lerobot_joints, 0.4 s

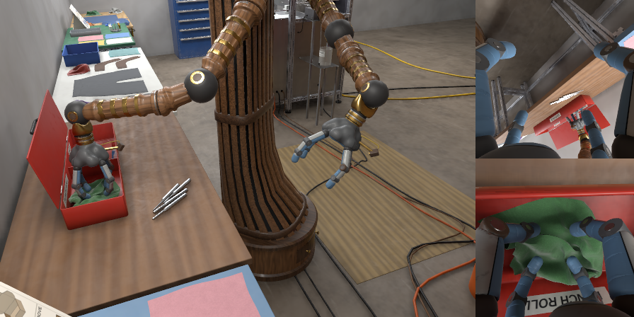R joints 93 51 76 64 -42 -85 -67, -306 -831 877, 8 -10 -99, 3 -99 10, 70, tips 0 -45 179, 45 1 179, 0 45 179, -45 0 179. L joints -49 60 -34 27 65 -75 -170, 407 -547 990, -44 -39 -81, 70 -72 -2, 160, tips 0 89 179, 90 0 179, 0 -90 179, -90 0 179. Torso joints 530. Base. Camera 643 -1505 1599, -41 76 -51, 89 46 -3
{"right_j1.pos": 92.8, "right_j2.pos": 50.9, "right_j3.pos": 76.1, "right_j4.pos": 63.9, "right_j5.pos": -41.9, "right_j6.pos": -85.4, "right_j7.pos": -67.0, "right_grip.pos": 36, "right_thumb_x.pos": 0.0, "right_thumb_y.pos": -44.6, "right_thumb_z.pos": 178.9, "right_index_x.pos": 45.1, "right_index_y.pos": 0.5, "right_index_z.pos": 179.1, "right_middle_x.pos": 0.0, "right_middle_y.pos": 44.8, "right_middle_z.pos": 179.0, "right_ring_x.pos": -44.7, "right_ring_y.pos": 0.0, "right_ring_z.pos": 178.8, "left_j1.pos": -48.8, "left_j2.pos": 59.6, "left_j3.pos": -33.8, "left_j4.pos": 26.7, "left_j5.pos": 65.0, "left_j6.pos": -74.7, "left_j7.pos": -169.7, "left_grip.pos": 82, "left_thumb_x.pos": 0.0, "left_thumb_y.pos": 89.4, "left_thumb_z.pos": 178.5, "left_index_x.pos": 89.6, "left_index_y.pos": 0.1, "left_index_z.pos": 178.9, "left_middle_x.pos": 0.0, "left_middle_y.pos": -89.9, "left_middle_z.pos": 178.7, "left_ring_x.pos": -90.1, "left_ring_y.pos": 0.0, "left_ring_z.pos": 179.1, "t1.pos": 530.1, "forward.pos": 0.0, "left.pos": 0.0, "turn_left.pos": 0.0}

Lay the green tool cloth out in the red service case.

{"right_j1.pos": 93.3, "right_j2.pos": 50.3, "right_j3.pos": 76.2, "right_j4.pos": 64.9, "right_j5.pos": -41.4, "right_j6.pos": -85.9, "right_j7.pos": -68.3, "right_grip.pos": 37, "right_thumb_x.pos": 0.0, "right_thumb_y.pos": -46.4, "right_thumb_z.pos": 179.4, "right_index_x.pos": 44.6, "right_index_y.pos": 0.5, "right_index_z.pos": 179.2, "right_middle_x.pos": 0.0, "right_middle_y.pos": 44.6, "right_middle_z.pos": 179.2, "right_ring_x.pos": -45.1, "right_ring_y.pos": 0.0, "right_ring_z.pos": 179.0, "left_j1.pos": -48.8, "left_j2.pos": 59.6, "left_j3.pos": -33.8, "left_j4.pos": 26.7, "left_j5.pos": 65.0, "left_j6.pos": -74.7, "left_j7.pos": -169.6, "left_grip.pos": 82, "left_thumb_x.pos": 0.0, "left_thumb_y.pos": 89.6, "left_thumb_z.pos": 178.5, "left_index_x.pos": 90.2, "left_index_y.pos": 0.1, "left_index_z.pos": 178.4, "left_middle_x.pos": 0.0, "left_middle_y.pos": -89.4, "left_middle_z.pos": 178.5, "left_ring_x.pos": -90.2, "left_ring_y.pos": 0.0, "left_ring_z.pos": 178.5, "t1.pos": 530.0, "forward.pos": -0.1, "left.pos": 0.0, "turn_left.pos": 0.0}
